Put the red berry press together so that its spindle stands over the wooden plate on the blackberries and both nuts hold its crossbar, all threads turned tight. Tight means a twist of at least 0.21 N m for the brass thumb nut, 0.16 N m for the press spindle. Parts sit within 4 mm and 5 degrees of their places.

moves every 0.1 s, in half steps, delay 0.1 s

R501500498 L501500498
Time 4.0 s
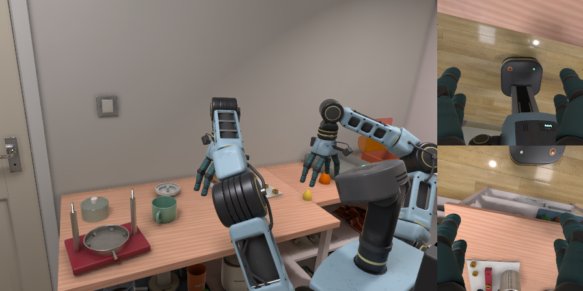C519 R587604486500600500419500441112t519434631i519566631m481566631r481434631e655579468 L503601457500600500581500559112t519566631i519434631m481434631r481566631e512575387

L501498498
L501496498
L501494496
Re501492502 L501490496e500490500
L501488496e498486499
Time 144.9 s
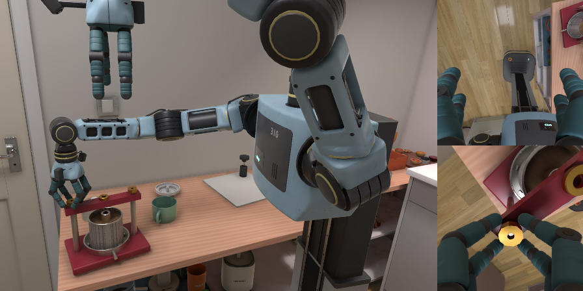C519 R393621460500600501599500487018t519483631i519517631m481517631r481483631e463568493 L457519376501600500476500597112t519566631i519434631m481434631r481566631e525494357

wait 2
R502498499500504500500t500505500i500496500m500495500r500505500
R502498499500510500500
R502498499500522500500t500505500i500496500m500495500r500505500
R504498501500540500500t500503500i500496500m500496500r500504500
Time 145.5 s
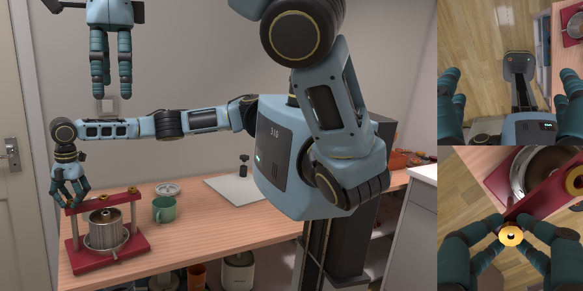C519 R393621460500600500599500486012t519486631i519515631m481514631r481486631e463568493 L457519376501600500476500597112t519566631i519434631m481434631r481566631e525494357

R504498501500574500500t500503499i500496499m500495498r500504498e499496496
R504498499499608502500t500505498i500492497m500491496r500508497
R504498499499630502500t500509496i500487495m500486494r500513494
R504498499500640500500i500488495
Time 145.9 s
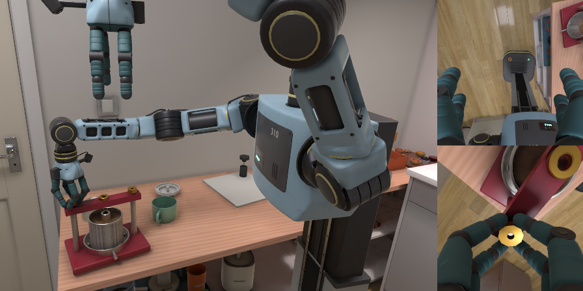C519 R393621460500600500588500452005t519490630i519511630m481511631r481490630e463568493 L457519376500600500476500597112t519566631i519434631m481434631r481566631e525494357

R502498499500642500500
R502498499500642500500
R502498501499642502500i500491496r500509496
R502498501499642502500t499504499i500492497m500492497
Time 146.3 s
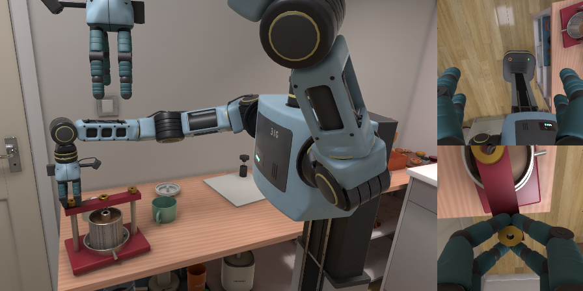C519 R393621460500600500525500403000t519493629i519509630m481507629r481493630e463570492 L457519376501600500476500597112t519566631i519434631m481434631r481566631e525494357

R502498501500644500500m500493497r500508497
R502498501500644500500t499503499i500493497r500507497e499498489
R502498501500644500500m500494498
R502498501499642502500t499502499i500496498m500496498r500505498
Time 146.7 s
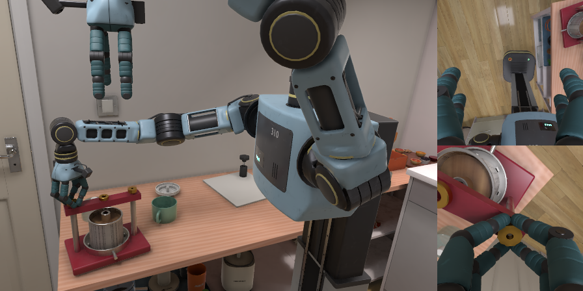C519 R393621460500600500446500416000t519493630i519509630m481507630r481493630e463571491 L457519376500600500476500597112t519566631i519434631m481434631r481566631e525494357

R502498501499642502500t499501500i500497499m500497499r500503499
R502498501499642502500i500498499m500498499
R504498501500642500500t500501500r500502500
R504498499500644500500i500499500m500499500
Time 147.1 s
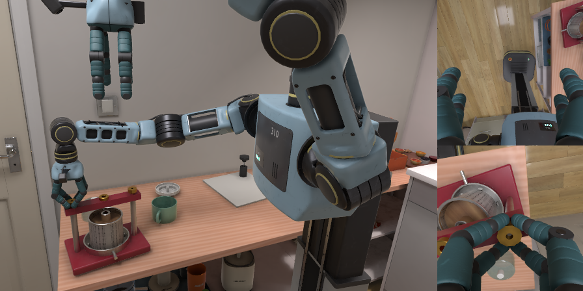C519 R393621460500600500402500483001t519492630i519509630m481507630r481492630e464572491 L457519376500600500476500597112t519566631i519434631m481434631r481566631e525494357

R504498499500644500500t500501500r500501500
R502498499500644500500t499500500i500499500m500500501e502500492
R502498499499642502500i500499500
R502500499501642502500r500500499
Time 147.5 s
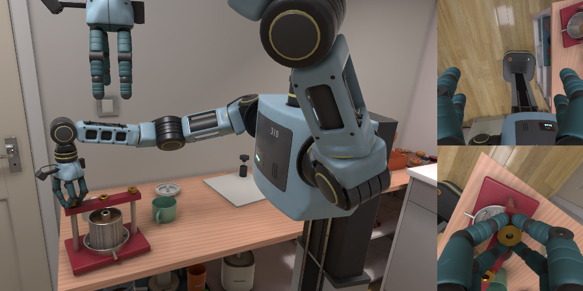C519 R393621460500600500421500561002t519491631i519510631m481508631r481492631e464574490 L457519376501600500476500597112t519566631i519434631m481434631r481566631e525494357

R502500499502642501500i500499500m500501500
R502500499500642500500i500501500
R502500499500642500500t500499500
R502500501499644502500r500500501
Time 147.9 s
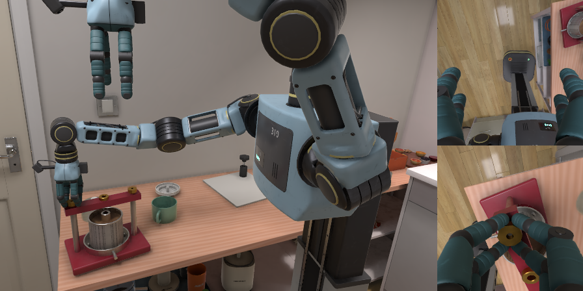C519 R394621460500600500491500600003t519491631i519510631m481509631r481491630e464575488 L457519376500600500476500597112t519566631i519434631m481434631r481566631e525494357

R502500501500644500500
R502500501500636500500t499500500i500498499m500499499
R502500501502596501500t500501500m500498499r500501499
R502500501502552501500r500501499
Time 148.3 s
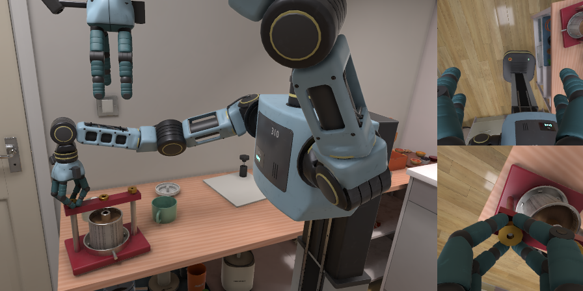C519 R394621460500600500567500575004t519491631i519511631m481509631r481492631e465576486 L457519376500600500476500597112t519566631i519434631m481434631r481566631e525494357

hold
Rm500499500
Ri500498500
Rr500499500
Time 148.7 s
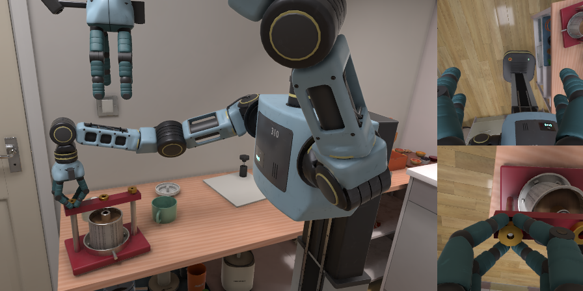C519 R394621460500600501582500558003t519491631i519511631m481509631r481492630e465577486 L457519376500600500476500597112t519566631i519434631m481434631r481566631e525494357

Rt499499500i500499500m500500499
R502498501500498500500t499496500i500502500m500503500r500496501
R502498501500490500500t500493500i500505500m500507500r500493501
R502498501500480500500t500493501i500506500m500507501r500492501
R502498501500450500500t500494501i500506500m500507501r500492501
R504498501500410500500t500498500m500505500e495488509
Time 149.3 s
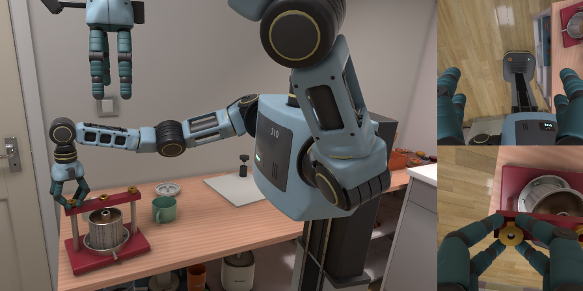C519 R393621460500600501578499563014t519485631i519515631m481514631r481486631e465577486 L457519376501600500476500597112t519566631i519434631m481434631r481566631e525494357

R504498501500374500500i500501500m500503500r500498500
R504498501500356500500m500501500
R504500501500350500500m500499500r500501500
R504498499498348499500
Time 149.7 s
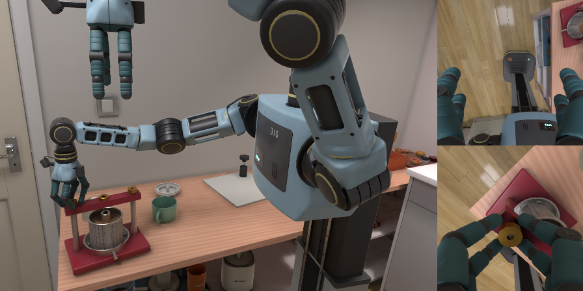C519 R393621460500600501519499598017t519483631i519517631m481518631r481483631e464575488 L457519376501600500476500597112t519566631i519434631m481434631r481566631e525494357

R504498499498346499500
R504498499500346500500
R504498501500348500500
R504498501500348500500
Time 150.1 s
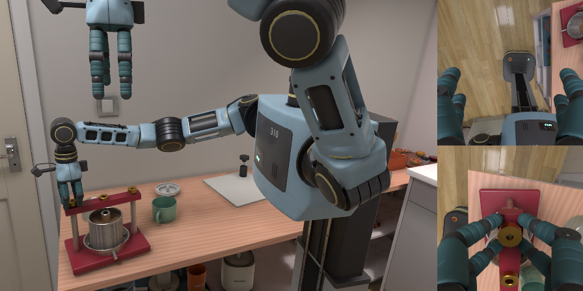C519 R393621460500600500436499577017t519483631i519517631m481517631r481484631e464574489 L457519376501600500476500597112t519566631i519434631m481434631r481566631e525494357

R504498501501348498500e495482503
R504498501501346498500
R502498501500348500500
R504500501500348500500
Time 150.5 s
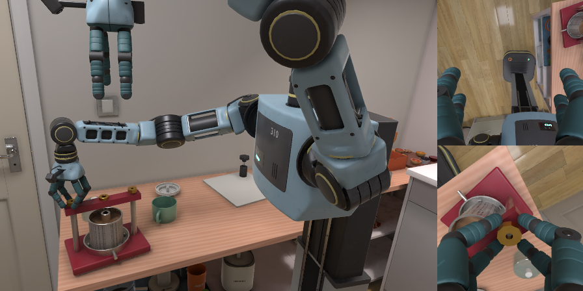C519 R393621460500600501400500499017t519483631i519517631m481517631r481484631e464572491 L457519376501600500476500597112t519566631i519434631m481434631r481566631e525494357

R504498499500348500500
R504498499500348500500
R502498499501346498500
R502498501501346498500
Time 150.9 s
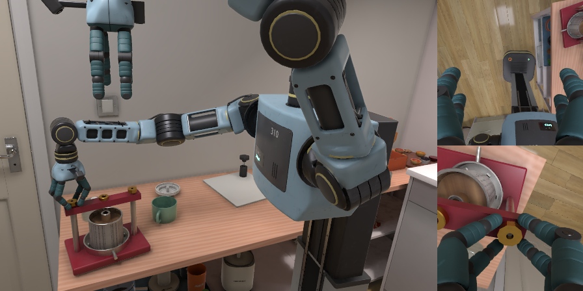C519 R393621460500600500437500422017t519483631i519517631m481517631r481484631e463571492 L457519376501600500476500597112t519566631i519434631m481434631r481566631e525494357

R504498501501346498500
R504498501500348500500
R504498499500348500500e497484503
R504498499500348500500
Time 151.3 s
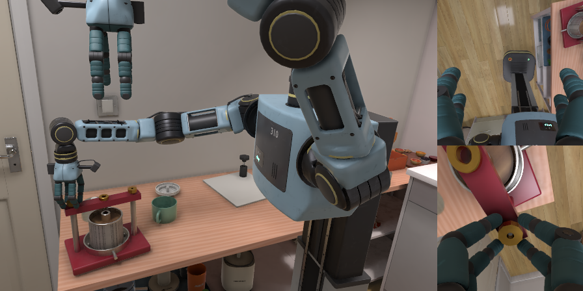C519 R393621460500600500521500402017t519483631i519517631m481517631r481484631e463570492 L457519376501600500476500597112t519566631i519434631m481434631r481566631e525494357

R504498499500348500500
R504498501500348500500
R504498501500348500500
R504498501500348500500
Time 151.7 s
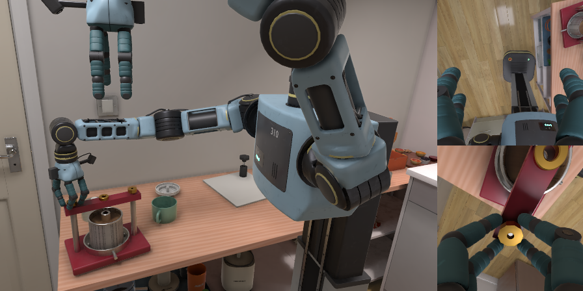C519 R393621460500600500589500454017t519483631i519517631m481517631r481484631e463568493 L457519376501600500476500597112t519566631i519434631m481434631r481566631e525494357

R504498499500374500500
R502498499500420500500
hold
hold
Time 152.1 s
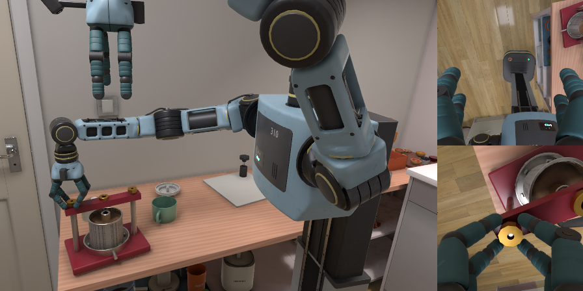C519 R393621460500600500598500518017t519483631i519517631m481517631r481484631e463568494 L457519376501600500476500597112t519566631i519434631m481434631r481566631e525494357

hold
hold
R504500501500504500500t500504500i500495500m500496500r500506500
R504500501500510500500
R504498501500522500500t500504500m500496500
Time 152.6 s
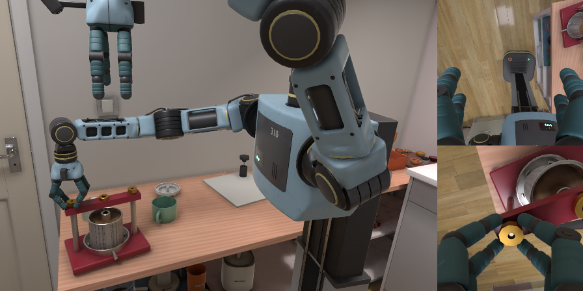C519 R393621460500600500598500520016t519484631i519516631m481516631r481485631e463567493 L457519376501600500476500597112t519566631i519434631m481434631r481566631e525494357

R504498499500540500500t499500500i500499500m500499500r500502499
R504498499500572500500t500503499i500495498m500495498r500506498
R504500499500602500500t500505498i500491496m500490496r500510496
R504498499500622500500t500508497i500488495m500487495r500513495
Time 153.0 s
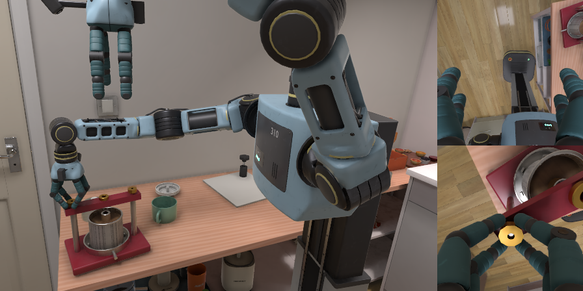C519 R393621460500600500600500499009t518487631i519512631m481513631r481490631e463568493 L457519376501600500476500597112t519566631i519434631m481434631r481566631e525494357

R504498499500632500500
R504498499502634501500t500505498i500490496m500490496r500511495e500500492
R504498499502636501500i500490496
R502498499502636501500t500505498
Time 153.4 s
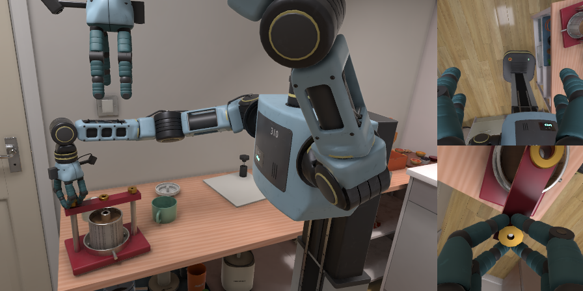C519 R393621460500600500574500433001t519492629i519509630m481508629r481493630e463569493 L457519376501600500476500597112t519566631i519434631m481434631r481566631e525494357

R502498499499636502500
R502498499499634502500i500490496
R502498501499634502500
R502498501500634500500
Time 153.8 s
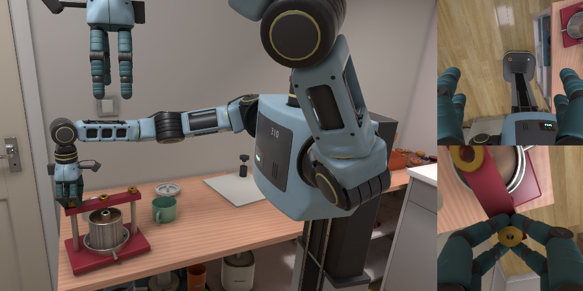C519 R393621460500600501505501400000t519492629i519508630m481508629r481493630e463570492 L457519376500600500476500597112t519566631i519434631m481434631r481566631e525494357

R502498501500636500500
R502498501500636500500e502498494
R502498501499636502500
R502498501499636502500
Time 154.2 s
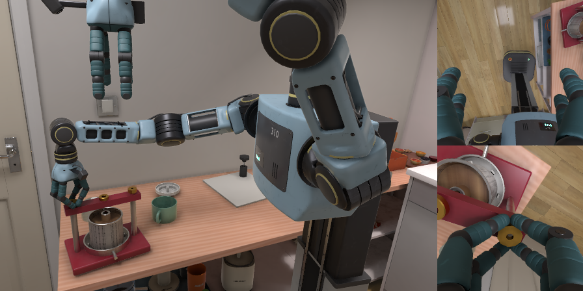C519 R393621460500600501433501426000t519492629i519508630m481507629r481493630e463571491 L457519376500600500476500597112t519566631i519434631m481434631r481566631e525494357

R502498501499628502500
R502498501500592500500
hold
hold
